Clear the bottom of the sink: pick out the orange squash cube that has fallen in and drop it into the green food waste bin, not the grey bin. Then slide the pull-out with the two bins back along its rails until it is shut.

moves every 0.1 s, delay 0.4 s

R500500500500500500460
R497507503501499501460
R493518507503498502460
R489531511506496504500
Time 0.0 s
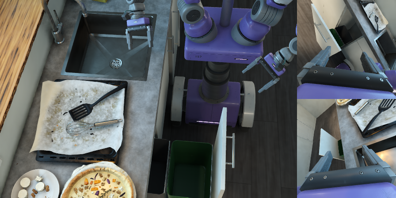C559 R472820511506560420408534519094e515726563 L588816456430568477442465574094e644730527

R485542515508495505500
R483547517509494506470
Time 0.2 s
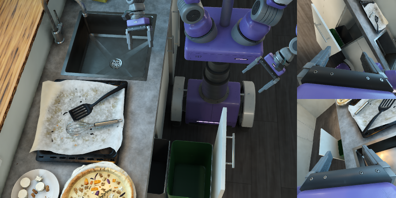C559 R472821512506561421407533518094e514726563 L588816456430568477442465574094e644730527

R482549518510494507500
R482549518510494507500
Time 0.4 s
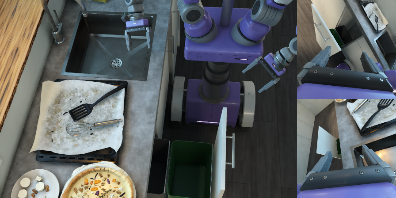C559 R469828514506564423406529517081e507728562 L588815456430568477442465574094e644730527

R482548518510495506500
R484549514510494506500
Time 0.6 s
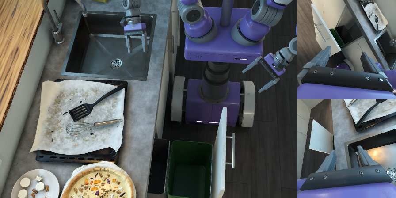C559 R465838518507569428404524514054e497732560 L588816456430568477442465574094e644730527

R486551509510494507500
R489550503510494507500
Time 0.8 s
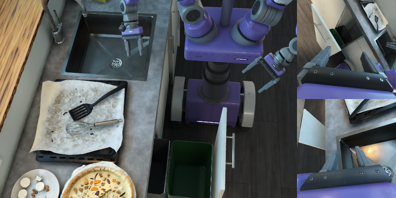C559 R461849521506574433402518511051e488737558 L588815456430568477442465574094e644730527

R492547497509495506500
R496538493508495505500e479525495
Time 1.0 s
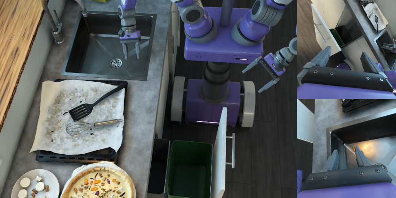C559 R457860525505579439401512507051e479743556 L588815456430568477442465574094e644730527

R499528492506496504500
R499516495504498503500
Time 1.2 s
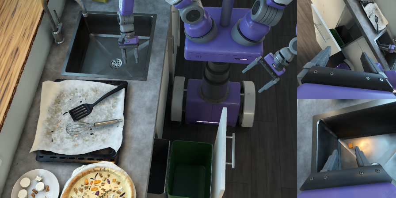C559 R454874525503585447400505502051e472750554 L588815456430568477442465574094e644730527

R500506497
hold
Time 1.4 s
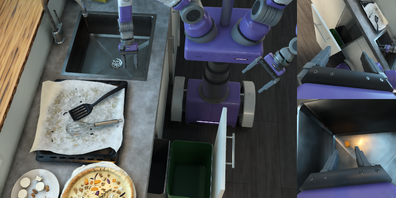C559 R454882523502587451400502499051e467756553 L588815456430568477442465574094e644730527

hold
R500501500500500500497
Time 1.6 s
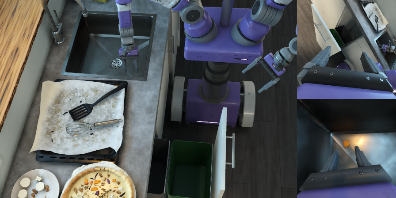C559 R454885522501588453400500498051e465759552 L588815456430568477442465574094e644730527

R500508495500499500500
R500516490501497500500
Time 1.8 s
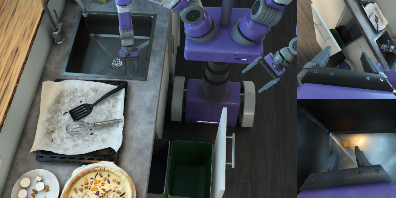C559 R454885522501589454400500498051e465759552 L588816456430568477442465574094e644730527

R500522488502496500500
R500524487502496500500
R500521488502497500500
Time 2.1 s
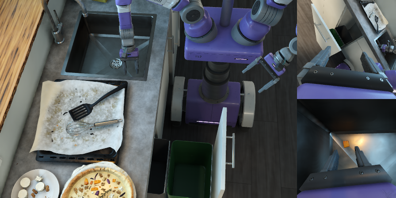C559 R454886521501589453400500497048e464760551 L588815456430568477442465574094e644730527

R500518491
R500515492500500500497
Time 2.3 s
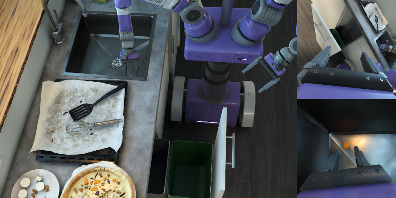C559 R454890519503589455400500495048e462765549 L588816456430568477442465574094e644730527

R501512494
R500507497
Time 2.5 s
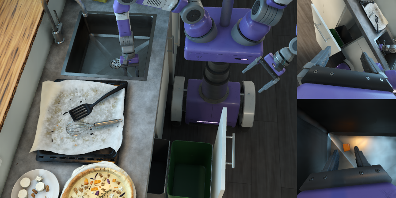C559 R454896516504590456400500491048e459769547 L588816456430568477442465574094e644730527

hold
hold
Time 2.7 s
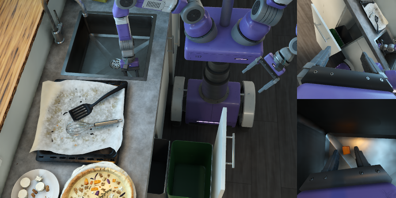C559 R454899515504590457400501491048e458772545 L588816456430568477442465574094e644730527

R500499500500500500497
hold
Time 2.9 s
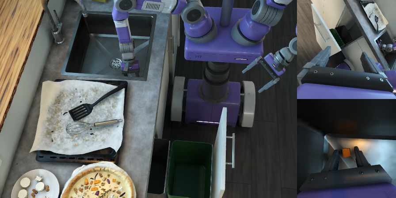C559 R454901513504590456400500491045e457774545 L588816456430568477442465574094e644730527

R500500500500500500497
hold
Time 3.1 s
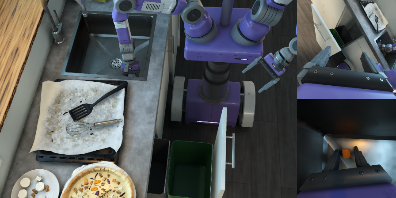C559 R454902513504590456400500491045e457774545 L588815456430568477442465574094e644730527

R500500501500500500497
hold
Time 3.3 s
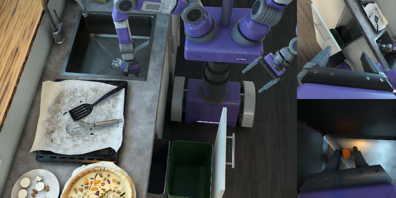C559 R454901513504590456400500491042e457774545 L588815456430568477442465574094e644730527

R500500500500500500497
hold
